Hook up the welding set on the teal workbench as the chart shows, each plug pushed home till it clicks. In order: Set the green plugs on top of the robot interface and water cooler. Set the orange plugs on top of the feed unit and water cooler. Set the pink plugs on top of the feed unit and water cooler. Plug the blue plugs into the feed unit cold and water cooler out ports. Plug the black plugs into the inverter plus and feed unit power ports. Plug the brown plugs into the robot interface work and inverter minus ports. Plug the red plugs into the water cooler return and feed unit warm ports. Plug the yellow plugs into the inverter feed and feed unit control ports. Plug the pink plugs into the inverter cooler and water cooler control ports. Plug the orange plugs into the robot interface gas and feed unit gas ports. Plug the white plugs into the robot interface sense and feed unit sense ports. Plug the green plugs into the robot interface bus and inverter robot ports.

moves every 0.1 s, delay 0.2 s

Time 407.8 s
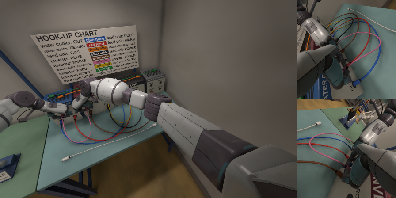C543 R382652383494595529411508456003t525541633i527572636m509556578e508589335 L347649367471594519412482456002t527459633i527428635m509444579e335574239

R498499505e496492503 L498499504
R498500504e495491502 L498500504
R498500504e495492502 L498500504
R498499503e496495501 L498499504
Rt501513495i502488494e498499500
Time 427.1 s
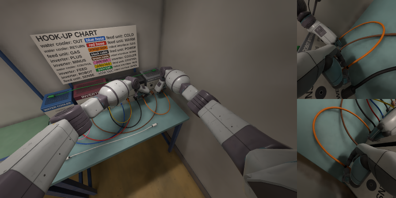C543 R533671458532582548423552463001t526542633i528571635m509556578e564592341 L483667436480595523411492455001t524457633i527428637m509444578e418592316

Rt500513494i501488494 Lt502484492i503516490
Rt501515492i502486492 L500501501t502483492i504517490
Rt501517491i503484491 Lt502481490i504519488
R498499503t502520489i504481488 L500501502t503479488i505521486
R497498505t502521489 L498501505
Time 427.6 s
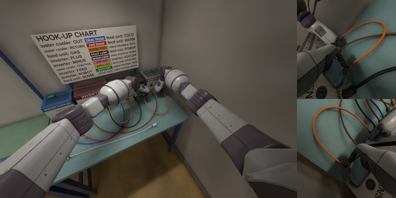C543 R532670459532582548423552463001t525542633i527571635m509556578e562592342 L483667437480595523411492455001t524457633i527429636m509444578e419592317

R495498507 L497502508
R495498508 L495502510
R495498509 L495502509
R495499509 L495501508
R495499509 L494501509
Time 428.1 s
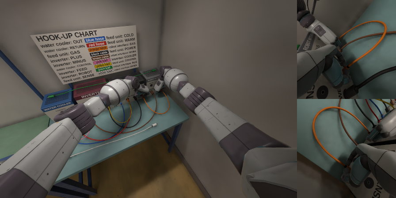C543 R531670460532582548423552463001t526543633i528571635m509556579e559589344 L482667439480595523411492455001t526458633i527429636m509444578e422591318

R495500509 L494501509
R495500509 L493502509
hold
hold
L495502506
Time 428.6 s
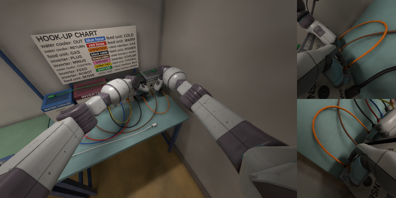C543 R531670462532582548423552462000t527543633i528572636m509556579e554586346 L482667441480595524411492456001t529458633i527429636m509444578e423591319

hold
R496501506t500513494i502486493 L495502505t499485493i503514492
R497501504t500503499i500496499 L496502504t500497499i501504499
R497501501t500499500i499500500 L497503502t500501500i499500500
R498502499t499499500i499501500 L497503501i499499500
R500503498t499499500 L497503500t500501500i500499500
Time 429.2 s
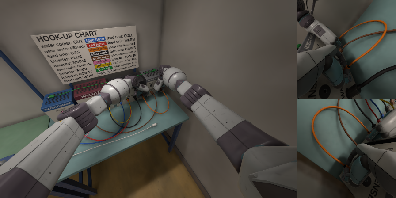C543 R530669463532582548423552463001t528543633i528572636m509556579e554587346 L482667441480595524411492456001t529458633i528429636m509444578e424591319

R501501498i500502500 L497502500t500501500i500499500
Rt500497500i500504500 Lt500504500i500496500
R500499500t499494500i499507499m500499505 L498499501t498507500i499491499m500502506
R500495500t498493500m500498509 L499496500t497505500i499491499m500500507
R502487498t498496500m500498509 L500490498t496501500i499496500m500501513
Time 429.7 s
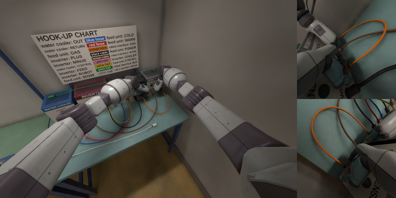C543 R530670461532582548423552463005t527540633i527575636m509556579e557589344 L482668440480595524411492456005t529461634i527426636m509444578e423591318

R504482494500501501500t498501500m500500507 L501483494500498499500t498498500m500500511
R505482488500504502500m500500505 L502476487500495499500t498498500i500502500m500500508
R504485483501507503500 L496472479501492500500m500500504e462493491
R500489479502510505500m500500502 L484470471501489500500m499500500e449493485
R497492476502513506500i499500500 L473471466501487499500m500500499e444496479
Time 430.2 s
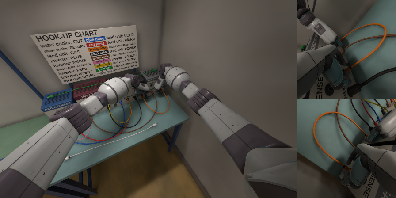C543 R532663458532582547422551465011t524535633i526580635m509554591e566592341 L482661437479595523412493452011t525464633i526419636m509445593e416590317

R494495475502514507500 L466475463501486499500t500501500e446499474
R492495476502514507500 L464477463501485499500t500501500m500500499e451499472
R493495476502514507500e523515482 L464479464501485499500e456499471
R494498475502514507500t500499500e523515481 L464484463501485499500i500499500e460501470
R493499474502515507500 L463487462501484500500e462502469
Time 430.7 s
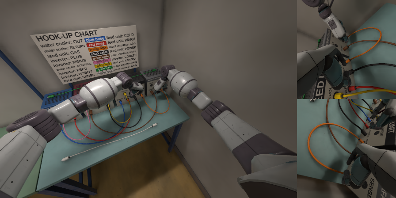C543 R530659447534583544412545484010t524536633i526580635m509554592e583603331 L470648421475594522424495435011t524464634i526420635m509445594e388588305

R493498474502515507500 L463490461501483500500
R493499473502515507500 L462495460501483500500
R493500473502515507500 L462498459501484500500
R493500473502513506500 L463500459500486500500
R494501472502512505500 L463502459500487500500e471499464
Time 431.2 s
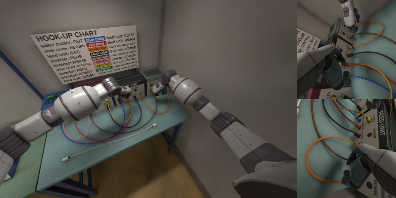C543 R526658431535586537406532514011t524536633i526580635m509554592e593612320 L448640398471594516450500414011t524464634i526419635m508445593e368590287

R494500472501511505500 L463502459500488500500e472496462
R493501472501511505500 L463503458500488500500e474496460
R493500473502511505500 L463502458501488500500e475494460
R493503471501511504500 L463504458500488500500
R493502471501511504500 L463504459500488500500
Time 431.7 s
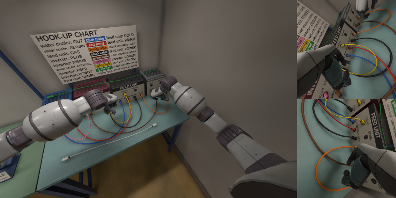C543 R522658417533589532409522534011t524535633i526580635m509554592e599620308 L430641378470595512470502405011t524464634i526419635m508445593e352590266

R493499473502511505500 L463503460501487500500
R493501472502512505500 L463504459501487500500
R493502471502513505500 L463505458500487500500e482484460
R493502471502513506500 L463504458500486500500e484481462
R494502472502513506500 L464505459501485500500e486481462
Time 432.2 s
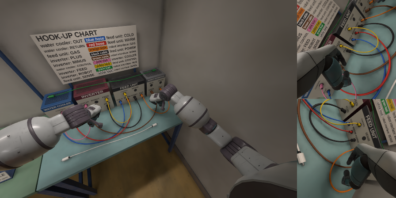C543 R518659399531591528418511556011t524535633i526580635m509554592e602629296 L408642353469595507495505400011t524464634i526419635m508445593e340585242

R494501472502514505500 L464506460501485500500e489480463
R494502471502515506500 L463507460501484500500e491479465
R494503471502516506500 L464509461501483500500e492480468
R494506472502516506500 L466515462501483500500e494482472
R495507474502514505500 L467522464501485500500
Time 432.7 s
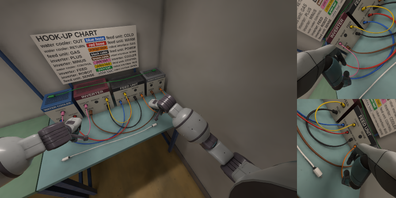C543 R514659384526594524434499575011t524535633i526580635m509554592e599639281 L388645330469595500522508403011t524464634i526419635m508445593e332574221

R495508476501511504500 L470527468501489500500
R496510480501506502500 L476530474500494500500
R496509486 L482527481
R498508491 L488522488
R499506494 L493517494
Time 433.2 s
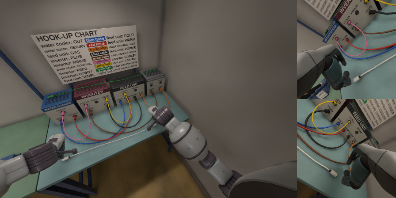C543 R511663370522595521453492588011t524535633i526580635m509554592e594647265 L372658312471595496544510411011t524464634i526419635m508445593e330566207

L497509497
R500501500
hold
hold
L500500500500499500500
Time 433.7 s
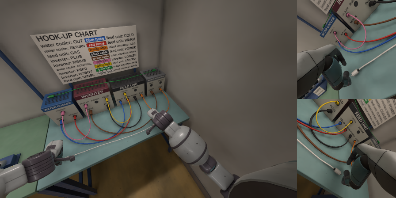C543 R511666367522595521453491588011t524535633i526580635m509554592e594648262 L368665308470595495544509411011t524464634i526419635m508445593e330565205

hold
R498506499 L503506502
R494515497 L506514503
R493523497 L506521503499499501500
R495526498 L504524502
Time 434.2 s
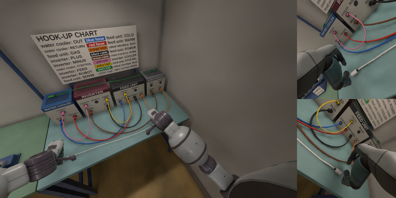C543 R510668367523595521453492588011t524535633i526580635m509554592e594648262 L369667309470595495545509411011t524464634i526419635m508445593e330566206

R498524499 L503523501
R499519499500500500500 L502518500
R500512500 L500512500
R500508500t500501500 L500508500t500499500i500501500
R500504500t500504500i500496500 L500505500t500496500i500504500
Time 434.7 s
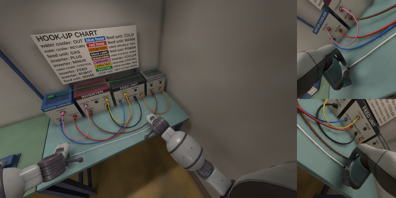C543 R508679366523595521453492588011t524535633i526580635m509554592e592650258 L370678309470595494546509412011t524464634i526419635m508445593e332575209

R500503500t500505500 L500503500t500495500i500505500
Ri500495500 Lt500497500i501505500
Rt500502500i500495500 L500501500t500498500i501505500
R500501500t500502500i500495500 Lt500498500i500502500
Rt501502498i501496498 Lt501498498i501505498m500500499
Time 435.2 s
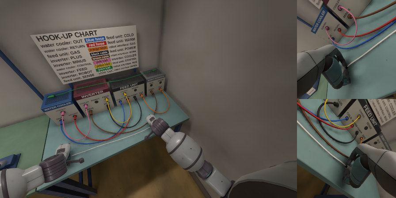C543 R508681366523595521453492588004t524540633i526576635m509554592e592650257 L370680309470595494546509412005t524460633i527424636m508445593e333577209

Rt501510495i502490494m500500497 Lt502490494i502512493m500500496
Rt503518491i504483490m500499496 Lt503483490i504518489
Rt503518491m500500496 Lt502482491m500500496
Rt503519491i501481490m500500496 Lt502481492i501519490m500500496
Rm500500496 L500501500m500500496
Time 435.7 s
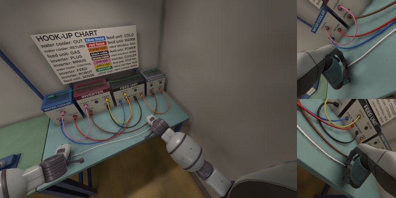C543 R508681366523595521453492588000t524543632i533572634m509554589e592650257 L370680309470595494546509412001t524458631i532428634m508445589e333577209

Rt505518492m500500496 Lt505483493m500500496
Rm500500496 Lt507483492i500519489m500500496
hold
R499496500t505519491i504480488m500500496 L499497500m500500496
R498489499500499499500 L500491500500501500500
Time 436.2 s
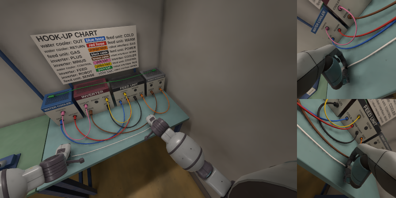C543 R508681366523595521453492588000t522543632i527573635m509554583e592650257 L370680309470595494546509412001t522457632i527427635m508445582e333577209

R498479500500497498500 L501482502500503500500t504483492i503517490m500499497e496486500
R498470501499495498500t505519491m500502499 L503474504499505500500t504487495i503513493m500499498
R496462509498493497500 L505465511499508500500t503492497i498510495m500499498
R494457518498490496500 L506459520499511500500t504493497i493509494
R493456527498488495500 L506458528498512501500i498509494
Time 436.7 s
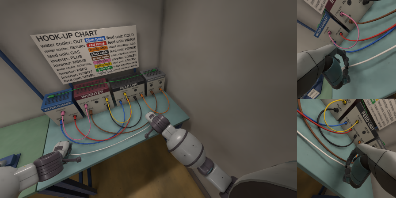C543 R507671366524595522448494585001t523543632i528573636m509555579e593649261 L371671311469595495541509409001t523457632i533428636m508444578e332572209

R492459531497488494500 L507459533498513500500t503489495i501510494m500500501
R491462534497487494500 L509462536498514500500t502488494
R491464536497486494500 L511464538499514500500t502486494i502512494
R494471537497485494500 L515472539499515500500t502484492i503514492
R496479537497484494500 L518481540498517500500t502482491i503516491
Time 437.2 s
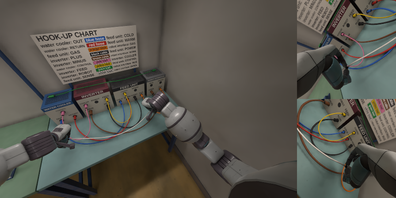C543 R503649382529593524430503571001t523543632i528573636m509556579e590640286 L376649327467594500517506402003t526459633i527428635m508444578e330566211

R500489536497484494500 L525489541498518500500t503480490i504518490e505512531
R505495534498484494500 L531494541498517500500i504518489e507515536
R509498532498484494500 L535497539499517500500e510518538
R512499530498485494500 L537499537499516500500e511518538
R514498528498486495500 L538499536499515500500e513516539
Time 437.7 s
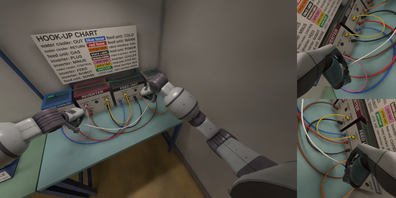C543 R503641400533590528415515550001t523543632i528573636m509556579e589627308 L387641347467594506489502401002t525459633i527428635m508444578e332572227

R515499527498486495500 L539499535499515500500
R516499526498486494500 L540500535499515500500
R515500525498486494500 L540500535499514500500
R515499525498487495500t506519491 L540500534499514500500
R516500525498487495500 L541499533499514500500e521505541
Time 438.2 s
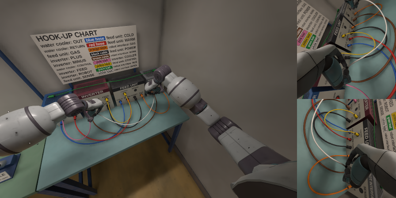C543 R512640417535587535407529522001t523543632i528573636m509556579e590616318 L410641369469594513458499409002t525459633i527428635m508444578e340581249

R517499524498487495500 L541500533499514500500
R517499523498488495500 L541499533499514500500
R516500521498488494500 L541501532498513500500
R516501521498488494500 L541500533499513500500
R516501520498488495500 L542502532499513500500e530500538
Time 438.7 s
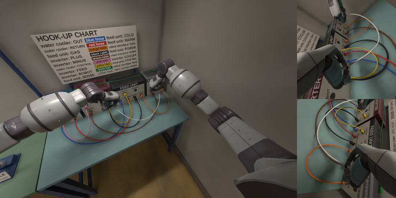C543 R519640429534585539407537500001t525542633i528572636m509556579e590607326 L430641386472594517438496422002t525459633i527428635m508444578e353585272

R516504517498488495500 L543504530499512500500e531500537
R516505516499489495500 L543506529499512500500e534501535
R516507515498489495500 L543509529499512500500e536502533
R516508516498489495500 L543508530499512499500
R515512516498489495500 L542511530499512500500
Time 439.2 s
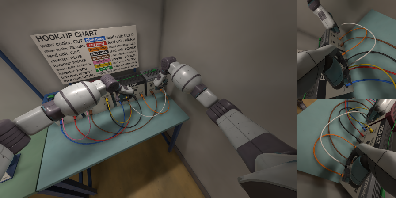C543 R529642440533583544415547476001t525542633i528572636m509556579e587599332 L456643404476595521420493440002t525459633i527428635m508444578e370586293

R512513519499491496500 L533513530500509500500
R508513521500494497500 L522511530500506500500
R503512520 L509508527
R497510517 L501505523
R496506514 L496504517
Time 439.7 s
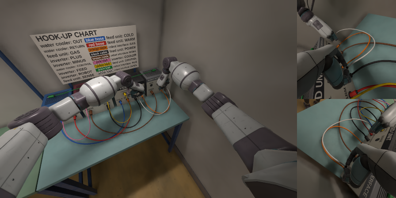C543 R536649450531582547423551462001t525542633i528572636m509556579e581593337 L474649421479595522411491455002t525459633i527428635m508444578e392586308

R496505509 L495502512
R498502505 L496501507t502481490
R499501502 Lt501484493i503514492
R500500500 L501500500501501500500t501488495i502511494m500499498
L500500499t501492497i502508496m500500499
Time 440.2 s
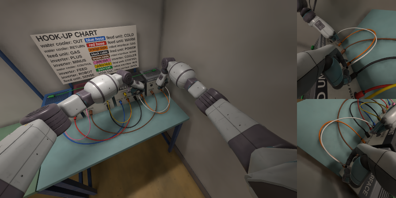C543 R535652456532582548423552462001t525542633i528572636m509556579e573590341 L472650428479595523411492455002t525459633i527428635m508444578e399586312

Lt501492496
Lm500501501
hold
R499500501 L500499501
R498499504 L500496503
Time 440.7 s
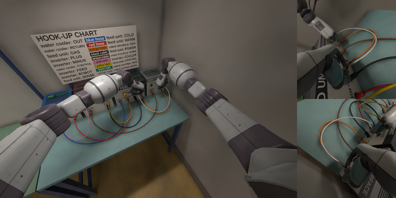C543 R535652456532582548423552462001t525542633i528572636m509556579e573590341 L472650428480595524411492455002t525459633i528428635m508444577e399586312

R496498506 L500494505
R496498506 L499496506
R497499505 L498500505
R498500504 L498500504
R497500504 L498499504e501496503
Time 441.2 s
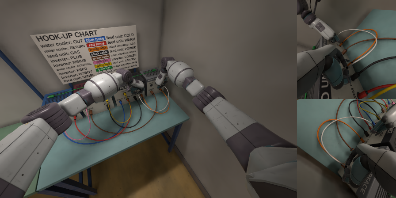C543 R533651458532582548423552462001t525542633i528572636m509556579e570588342 L472649430480595523411492455002t525459633i528428635m508444578e400585313

R497499504 L498500505e502495503
R497499504 L498500506t501490496i501509495m500500501
Lt501487495i501511494
R498500503 Lt501485493i502513492
L498501502t501483491i503515491
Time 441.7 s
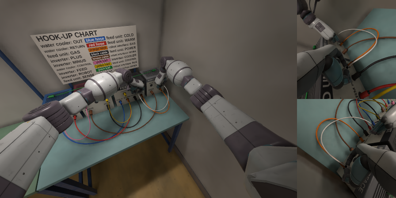C543 R532651460532582548423552462001t525542633i528572636m509556579e566586344 L471649432480595524411492455003t526459633i528428635m508444578e401584315

Lt501481490i503517490
Lt501480489i503518489
hold
Lt501480490i501518489
Li504518489
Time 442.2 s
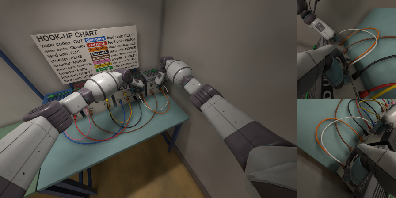C543 R532651460532582548423552462001t526542633i528572636m509556579e566586344 L471649433480595524411492455002t526459633i530429635m508444579e401584314

Rt505519491i503480487
R498500502 L498500502
R497499504 L497500504
R497498506 L496500506
R496498508 L494500507
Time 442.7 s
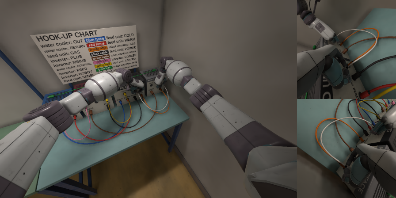C543 R532652460532582548424552462002t526542633i527572635m509556579e566586344 L472649433480595524411492455002t526459633i527428635m508444579e401584314

R497499509 L493501508
R497499509 L493501509
R497499509 L493502509
R497499509t498519490i504480488 L493502509
R497500508
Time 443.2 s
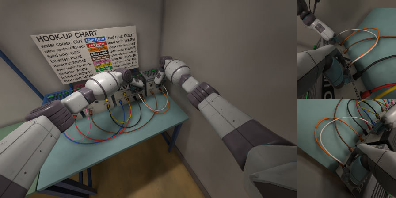C543 R530651462532582548424552462001t530543633i527573636m509556579e562584346 L471648435480595524411492456002t529459633i527428635m508444579e402584316

hold
L494502506
hold
Rt498518490 Lt499481490
Rt499509496i501490495 L495502505t499491496i502509496
R498501504t500499500i500499500 L496502504t500501500i500501500
